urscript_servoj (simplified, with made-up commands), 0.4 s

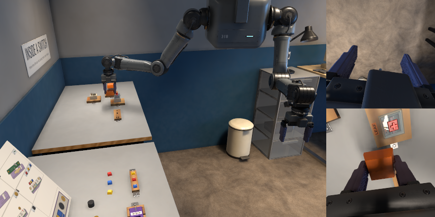R joints -6 29 112 69 -29 -99 -89, -78 -783 109, 0 0 -100, -17 99 -1, 54. L joints 11 -1 -7 91 1 -103 6, 495 194 89, 0 0 -100, 0 -100 0, 94. Torso joints 593. Base. Camera 1476 -327 643, -92 -6 -39, -6 100 -2
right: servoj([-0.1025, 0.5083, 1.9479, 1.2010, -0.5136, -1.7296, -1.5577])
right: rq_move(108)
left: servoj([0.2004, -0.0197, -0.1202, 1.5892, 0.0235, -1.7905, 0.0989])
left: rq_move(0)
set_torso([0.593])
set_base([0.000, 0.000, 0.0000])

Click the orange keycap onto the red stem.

right: servoj([-0.1621, 0.4838, 2.1030, 1.2162, -0.5967, -1.7409, -1.7071])
right: rq_move(133)
left: servoj([0.2014, -0.0193, -0.1204, 1.5886, 0.0234, -1.7906, 0.0990])
set_base([0.000, 0.000, 0.0001])
